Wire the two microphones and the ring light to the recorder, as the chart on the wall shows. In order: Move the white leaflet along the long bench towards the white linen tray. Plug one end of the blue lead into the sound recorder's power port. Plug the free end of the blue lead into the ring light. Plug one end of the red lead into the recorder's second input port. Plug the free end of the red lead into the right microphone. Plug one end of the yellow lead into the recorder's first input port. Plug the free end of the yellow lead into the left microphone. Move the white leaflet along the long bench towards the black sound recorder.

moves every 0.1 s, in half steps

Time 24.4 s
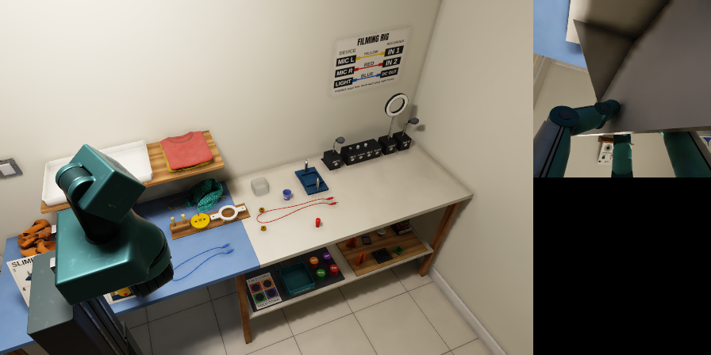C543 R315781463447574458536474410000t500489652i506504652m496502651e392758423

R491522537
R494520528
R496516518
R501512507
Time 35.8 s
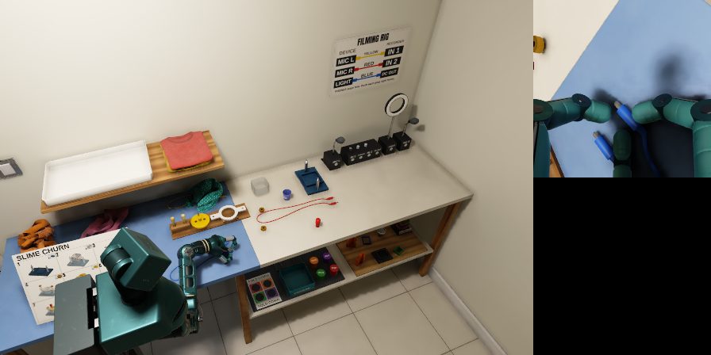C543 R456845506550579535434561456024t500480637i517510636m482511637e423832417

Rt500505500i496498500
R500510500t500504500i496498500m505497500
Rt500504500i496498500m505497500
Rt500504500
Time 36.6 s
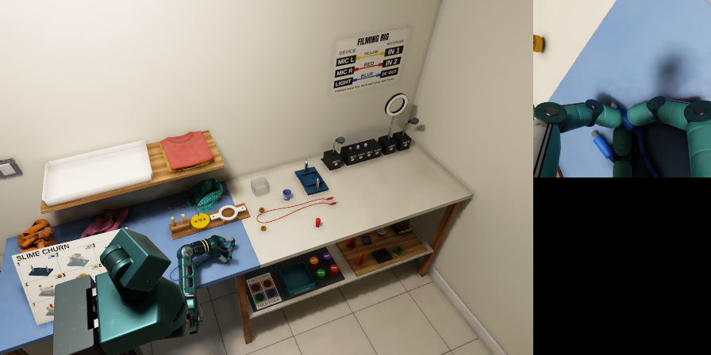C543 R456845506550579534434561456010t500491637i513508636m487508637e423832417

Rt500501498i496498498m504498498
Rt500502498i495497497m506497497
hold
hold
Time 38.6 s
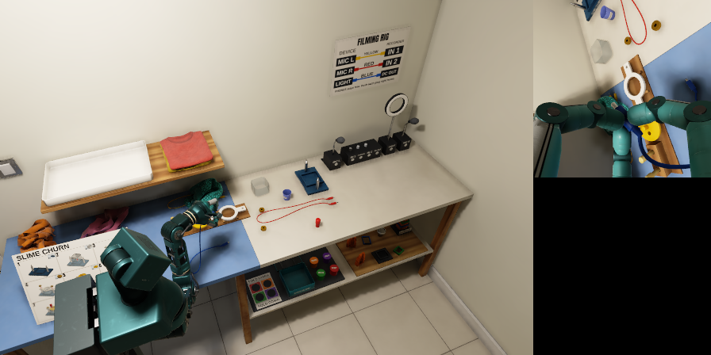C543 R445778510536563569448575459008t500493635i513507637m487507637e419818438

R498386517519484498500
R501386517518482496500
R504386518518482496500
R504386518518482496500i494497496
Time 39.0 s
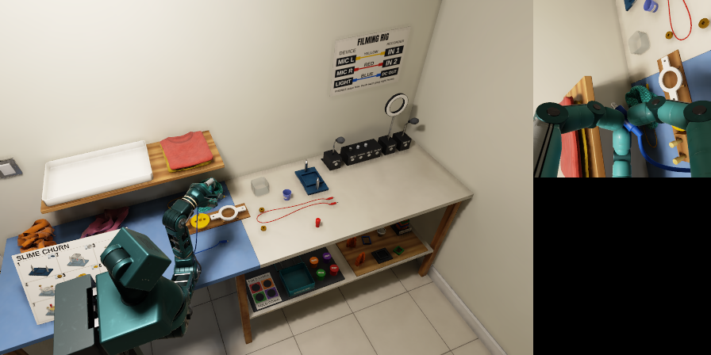C543 R445752515527552581455581462008t500493635i513507637m487507637e421803451

R502386519518482496500i494497496m506498496
R503386520518482496500i495497497m506498496
R505388519518482496500m506498496
R505386519518482496500m506498496
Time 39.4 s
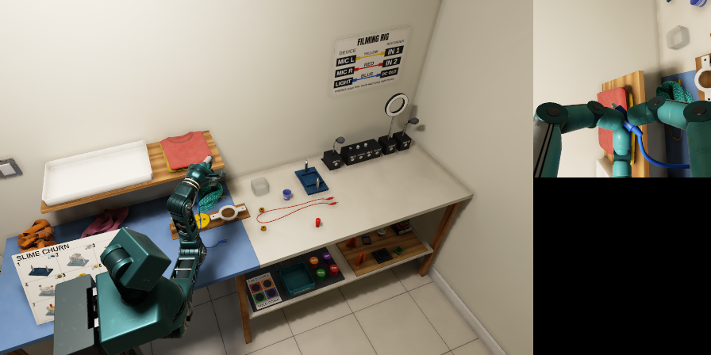C543 R445726520517541590462587467008t500493635i513507637m487507637e428786461

R503386520518482496500t500500501i494497496m506498496
R504386522518480496500i494497496m506498496
R504386522516480495500i494498496m506498496
R504386522515482496500i494498496m506498496
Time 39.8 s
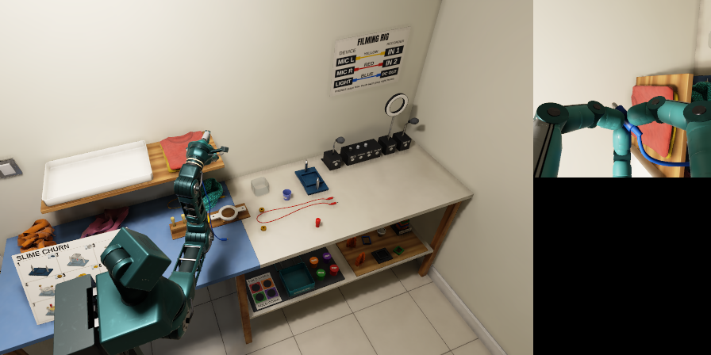C543 R446701525505530595470591473008t500493635i513507637m487507637e437768465

R503388523516482498500i494498496m506498496
R503402520516482498500i494498496m506498496
R505416516513484497500i494498496m506498496
R504436512509488498500i494498496m506498496
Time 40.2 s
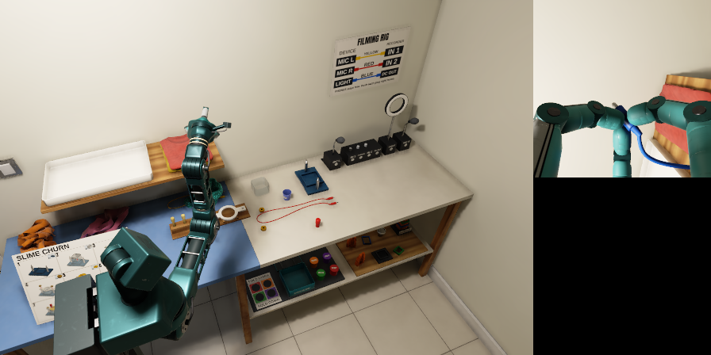C543 R446680529494521597475594478008t500493635i513507637m487507637e444751465

R502450509507492499500i494498496m506498496
R501464507507494499500i494498496m506498496
R501476504i494498496m506498496
R500488503503498500500i494498496m506498496
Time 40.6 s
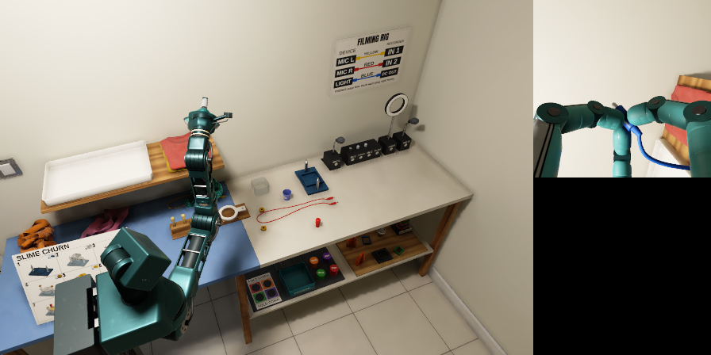C543 R446673531490518598476595480008t500493635i513507637m487507637e446745464

Ri494498496m506498496
Ri494498496m506498496
Ri494498496m506498496
Ri494498496m506498496
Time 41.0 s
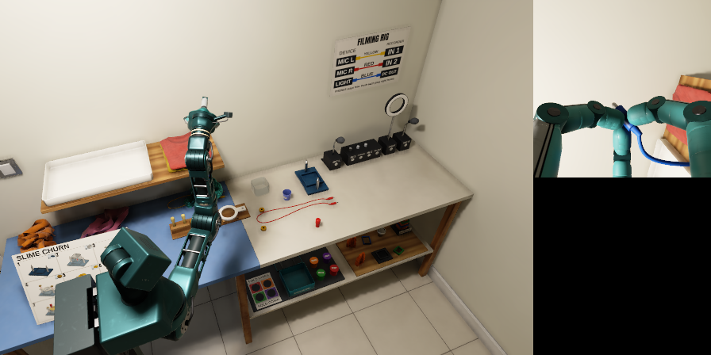C543 R446673531489518598476595480008t500493635i513507637m487507637e446745464

Ri494498496m506498496
Ri494498496m506498496
Ri494498496m506498496
Ri494498496m506498496
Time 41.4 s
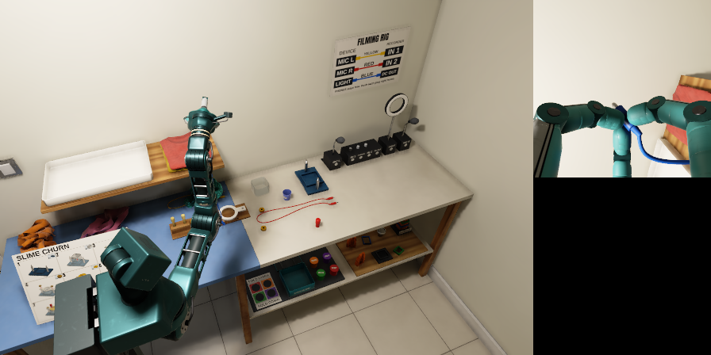C543 R446673531489518598476595480008t500493635i513507637m487507637e446745464

Ri494498496m506498496
Ri494498496m506498496
Ri494498496m506498496
Ri494498496m506498496
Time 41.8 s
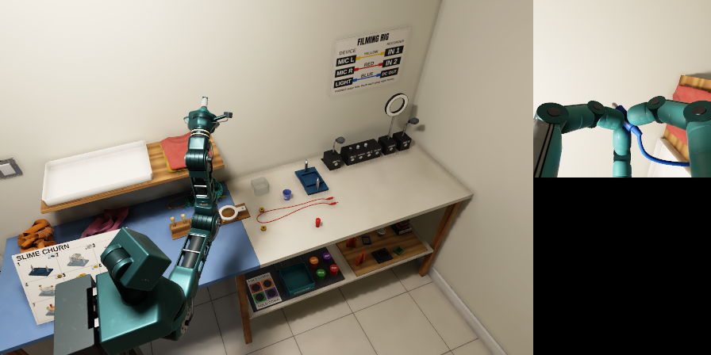C543 R446673531490518598476595480008t500493636i513507637m487507637e446745464

Ri494498496m506498496
Ri494498496m506498496
Ri494498496m506498496
Ri494498496m506498496
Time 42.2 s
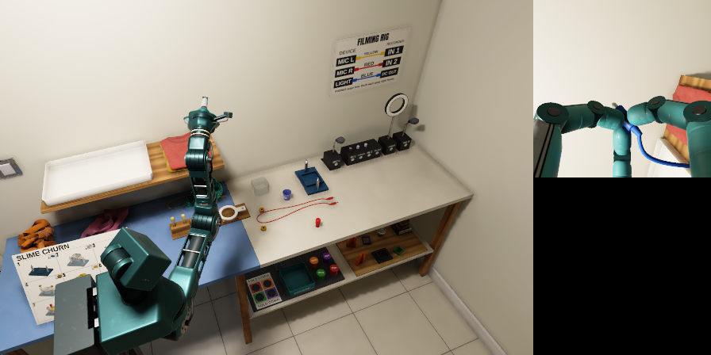C543 R446673531490518598476595480008t500493636i513507637m487507637e446745464

Ri494498496m506498496
Ri494498496m506498496
Ri494498496m506498496
Rt500499500i494498496m506498496
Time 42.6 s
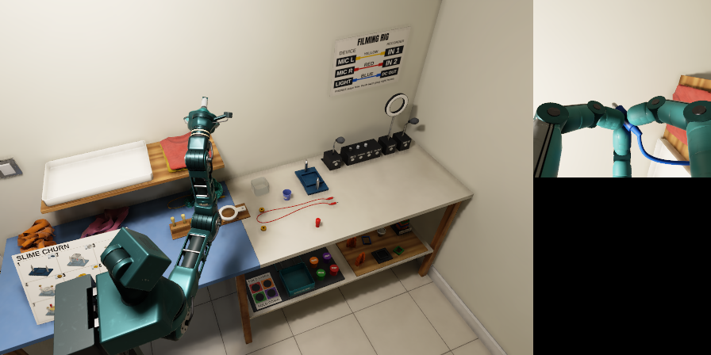C543 R446673531490518598476595480008t500493636i513507637m487507637e446745464

Ri494498496m506498496
Ri494498496m506498496
Ri494498496m506498496
Ri494498496m506498496
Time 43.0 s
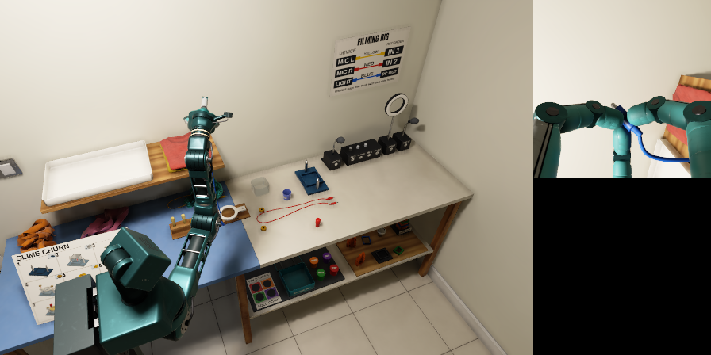C543 R446673531490518598476595480008t500492635i513507637m487507637e446745464

Ri494498496m506498496
Ri494498496m506498496
Ri494498496m506498496
Ri494498496m506498496
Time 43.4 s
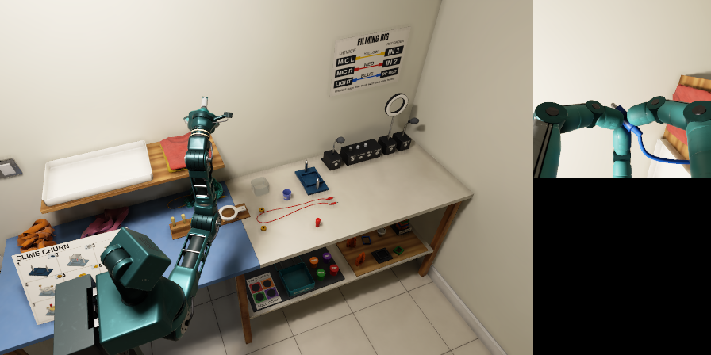C543 R446673531490518598476595480008t500492635i513507637m487507637e446745464

Ri494498496m506498496
Ri494498496m506498496
Ri494498496m506498496
Ri494498496m506498496
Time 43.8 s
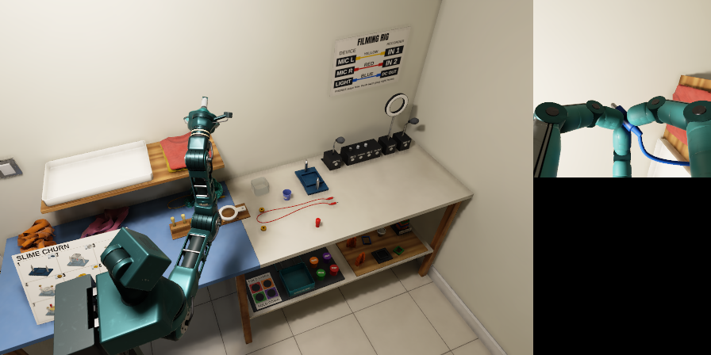C543 R446673531490518598476595480008t500492635i513507637m487507637e446745464

Ri494498496m506498496
Ri494498496m506498496
Ri494498496m506498496
Ri494498496m506498496
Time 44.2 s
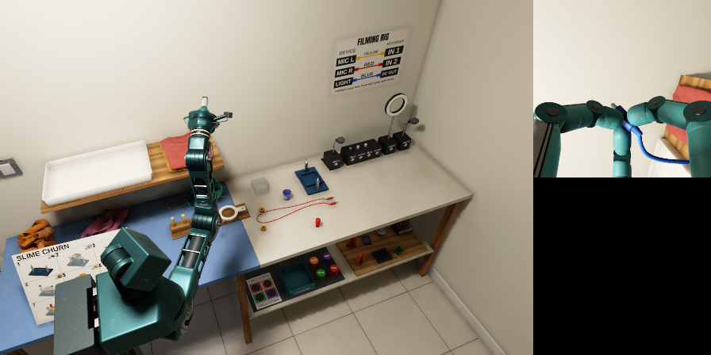C543 R446673531490518598476595480008t500492635i513507636m487507637e446745464

Ri494498496m506498496
Ri494498496m506498496
Ri494498496m506498496
Ri494498496m506498496
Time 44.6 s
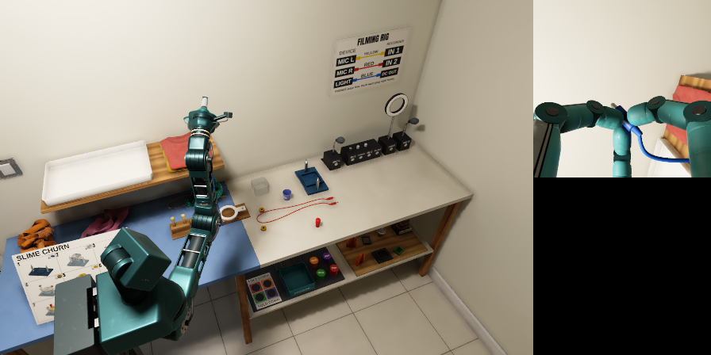C543 R446673531490518598476595480009t500492635i513507636m487507637e446745464

Ri494498496m506498496
Ri494498496m506498496
Rt500501500i494498496m506498496
Ri494498496m506498496
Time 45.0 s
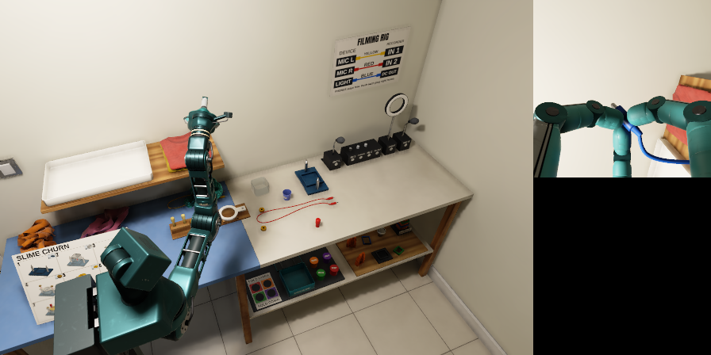C543 R446673531490518598476595480008t500492636i513507636m487507637e446745464

Ri494498496m506498496
Ri494498496m506498496
Ri494498496m506498496
Ri494498496m506498496
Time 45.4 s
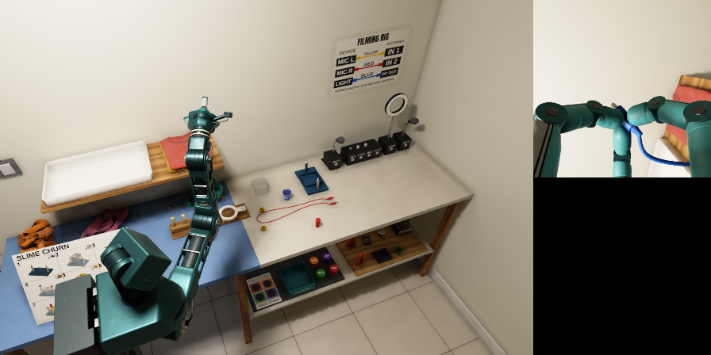C543 R446673531490518598476595480008t500492636i513507636m487507637e446745464

Ri494498496m506498496
Ri494498496m506498496
Ri494498496m506498496 B501500500
Ri494498496m506498496 B503500500
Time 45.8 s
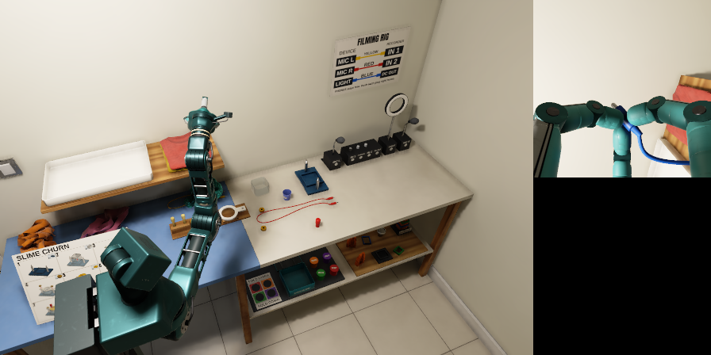C543 R446672531490518598476595480008t500492636i513507636m487507637e447745464

Ri494498496m506498496 B507500500
Ri494498496m506498496 B512500500
R506500501i494498496m506498496 B517500500
Ri494498496m506499496 B520500500
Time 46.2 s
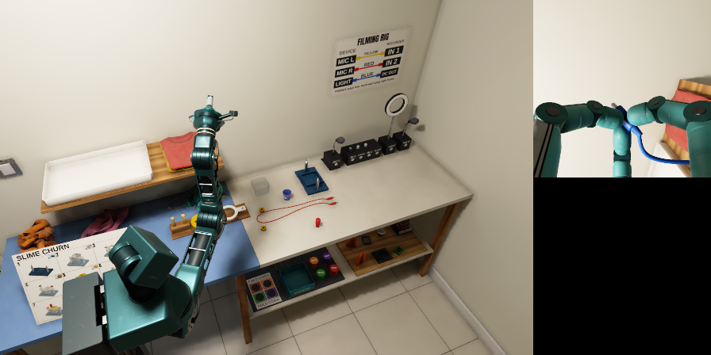C543 R452672533490518598476595480008t500492636i513507636m487507637e451745466

Ri494498496m506499496 B524500500
Ri495498496m506499496 B528500500
Ri495498496m506499496 B532500500
Ri495498496m506499496 B536500500
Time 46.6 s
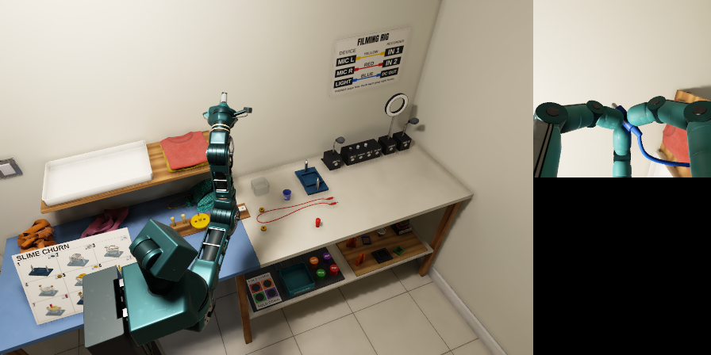C543 R464672537490518598476595480008t500492636i513507636m487507637e463745470

Ri495498497m506499497 B540500500
Ri495498497m506499497 B543500500
Rt500501499i494498497m506499497 B546500500
Ri494497496m506499496 B549500500
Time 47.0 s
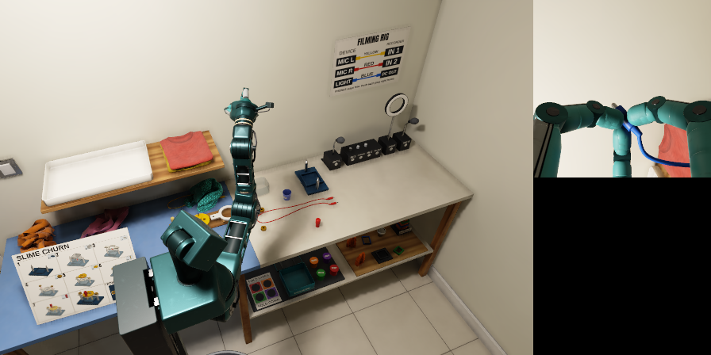C543 R482672545490518598476595480008t500492635i513507636m487507637e480745477

Ri494497496m506499496 B552500500
Ri495498497m506499497 B556500500
Ri495498497m506499497 B559500500
Ri494498496m506499496 B560500500
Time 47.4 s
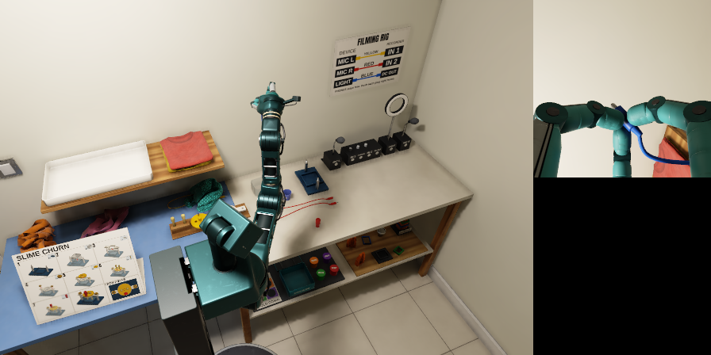C543 R506672554490518598476595480008t500493635i513507636m487507637e503745486

Rm506499496 B563500500
Rm506499496 B565500500
Ri495498496m506499496 B567500500
Ri495498496m506499496 B569500500
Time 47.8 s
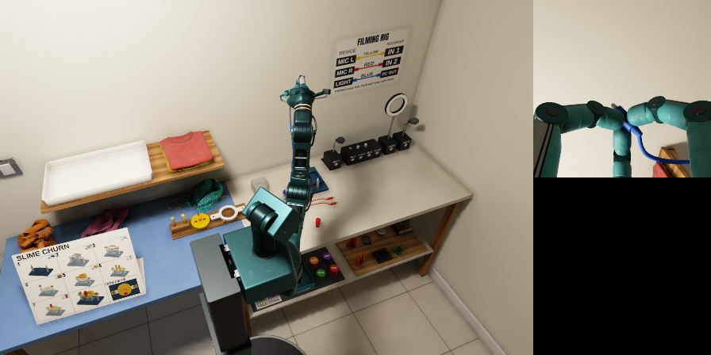C543 R533672564490518598476595480008t500493635i513507636m487507637e530745496

Ri495498496m506499496 B570500500
Ri495498497m506499497 B571500500
Ri494498497m506499497 B573500500
Ri494498497m506499497 B574500500
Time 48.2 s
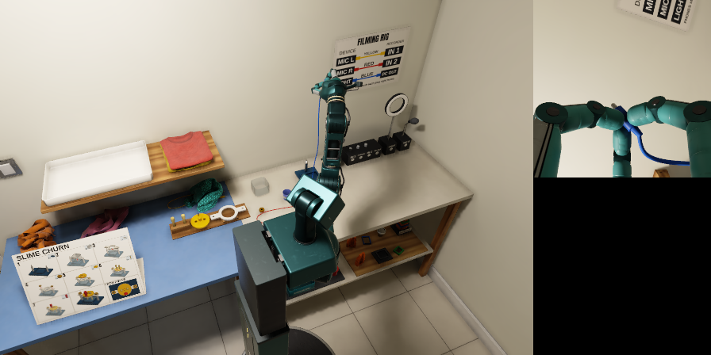C543 R563672576490518598476595480008t500493635i513507636m487507637e559745508

Ri494497496m506499496 B574500500
Ri494498496m506499496 B574500499
Ri495498496m506498496 B575500499
Ri495498496m506499496 B574500500
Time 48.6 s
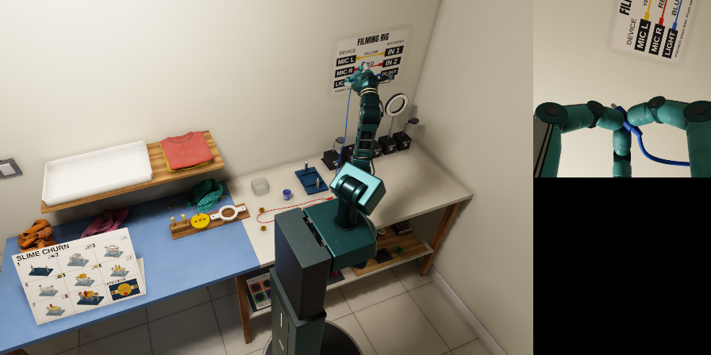C543 R594672588490518598476595480008t500493635i513507636m487507637e590745519

Ri495498496m506499496 B574500500
Rt500500501i494498497m506499497 B574500500
Ri494498497m506499497 B573500500
Ri494498497m506499497 B571500500
